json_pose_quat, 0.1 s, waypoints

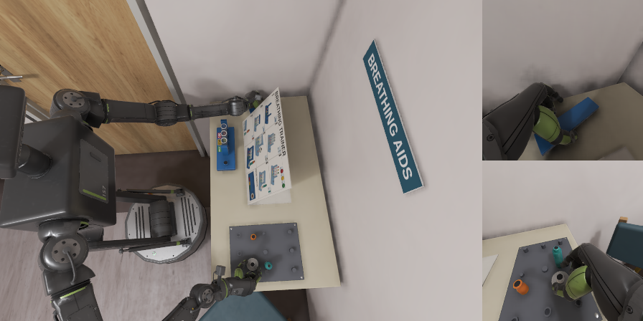R 499 -361 867, 41 52 -75, 78 -63 -1, 22, tips 15 21 125, 15 73 126, 6 43 74, -10 40 66, -21 39 60. L 715 353 813, 58 -9 -81, -17 -99 -1, 46, tips 17 -4 124, 16 -86 125, 6 -43 75, -10 -40 66, -22 -40 59. Base. Camera 497 -324 1862, 5 36 -93, 98 -21 -3
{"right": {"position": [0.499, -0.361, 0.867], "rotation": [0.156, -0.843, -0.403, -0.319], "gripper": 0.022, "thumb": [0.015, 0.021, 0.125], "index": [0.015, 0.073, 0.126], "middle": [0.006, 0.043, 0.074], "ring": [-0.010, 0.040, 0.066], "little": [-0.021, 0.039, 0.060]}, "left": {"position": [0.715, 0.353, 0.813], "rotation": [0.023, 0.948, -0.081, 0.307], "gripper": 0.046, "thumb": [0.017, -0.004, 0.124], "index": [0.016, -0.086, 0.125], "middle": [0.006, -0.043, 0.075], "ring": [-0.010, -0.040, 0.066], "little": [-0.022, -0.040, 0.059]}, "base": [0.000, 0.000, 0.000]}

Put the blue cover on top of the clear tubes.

{"right": {"position": [0.500, -0.360, 0.867], "rotation": [0.159, -0.841, -0.406, -0.321], "thumb": [0.015, 0.020, 0.125], "index": [0.016, 0.072, 0.126]}, "left": {"position": [0.714, 0.356, 0.807], "rotation": [0.026, 0.947, -0.082, 0.310], "gripper": 0.030, "thumb": [0.015, -0.008, 0.124], "index": [0.016, -0.082, 0.125], "middle": [0.006, -0.043, 0.074], "little": [-0.021, -0.040, 0.060]}, "base": [0.000, -0.001, 0.000]}
